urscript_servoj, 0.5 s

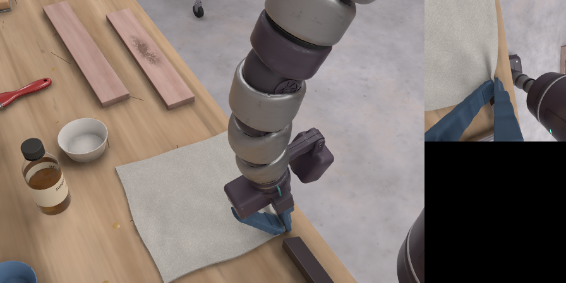R joints 29 15 6 29 -30 12 -97, 317 -237 12, -27 1 -96, -96 5 27, 3. Torso joints 284. Camera 668 127 783, -32 -59 -74, -88 47 1
servoj([0.5044, 0.2623, 0.1091, 0.5004, -0.5298, 0.2144, -1.6903])
rq_move(249)
set_torso([0.284])

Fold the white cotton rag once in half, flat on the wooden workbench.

servoj([0.4234, 0.2306, 0.1660, 0.4713, -0.5219, 0.2585, -1.7142])
rq_move(255)
